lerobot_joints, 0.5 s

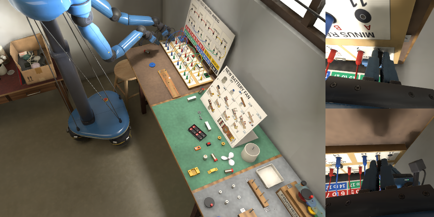R joints -29 12 89 -10 -62 15, 592 28 95, 62 17 -76, -27 96 0, 10. L joints -9 35 43 7 -38 -10, 752 91 46, 62 -17 -76, 27 96 0, 10. Torso joints 729. Base. Camera 40 -1481 1339, 22 56 -80, 93 -37 0
{"right_j1.pos": -28.7, "right_j2.pos": 11.7, "right_j3.pos": 88.7, "right_j4.pos": -9.7, "right_j5.pos": -61.6, "right_j6.pos": 14.9, "right_grip.pos": 11, "left_j1.pos": -9.1, "left_j2.pos": 35.1, "left_j3.pos": 43.2, "left_j4.pos": 6.5, "left_j5.pos": -38.5, "left_j6.pos": -10.0, "left_grip.pos": 11, "t1.pos": 729.1, "forward.pos": 0.0, "left.pos": 0.0, "turn_left.pos": 0.0}

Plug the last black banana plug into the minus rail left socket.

{"right_j1.pos": -28.7, "right_j2.pos": 11.7, "right_j3.pos": 88.8, "right_j4.pos": -9.7, "right_j5.pos": -61.7, "right_j6.pos": 14.8, "right_grip.pos": 0, "left_j1.pos": -9.2, "left_j2.pos": 34.7, "left_j3.pos": 44.5, "left_j4.pos": 6.3, "left_j5.pos": -39.6, "left_j6.pos": -9.7, "left_grip.pos": 23, "t1.pos": 728.7, "forward.pos": 0.0, "left.pos": 0.1, "turn_left.pos": 0.0}
